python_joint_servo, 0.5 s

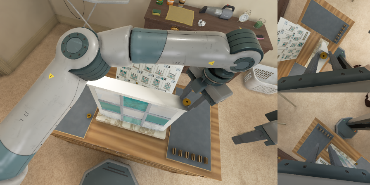R joints 126 70 -93 115 -65 112 -161, 441 -415 451, 0 0 -100, -52 86 0, 39. L joints 113 -14 -84 65 -70 99 -147, 525 -223 434, 0 0 -100, -76 -65 0, 42. Torso joints 794. Base. Camera 257 -59 878, 49 5 -87, 27 -96 10
right.servo_j([2.195, 1.215, -1.617, 2.013, -1.126, 1.950, -2.805])
right.gripper.move(0.039)
left.servo_j([1.973, -0.244, -1.472, 1.142, -1.216, 1.724, -2.569])
left.gripper.move(0.042)
torso.move(0.794)
base.move(0.000, 0.000, 0.000)

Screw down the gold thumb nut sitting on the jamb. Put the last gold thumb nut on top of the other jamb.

right.servo_j([2.191, 1.194, -1.616, 2.015, -1.120, 1.940, -2.784])
left.servo_j([2.008, -0.211, -1.449, 1.152, -1.188, 1.759, -2.532])
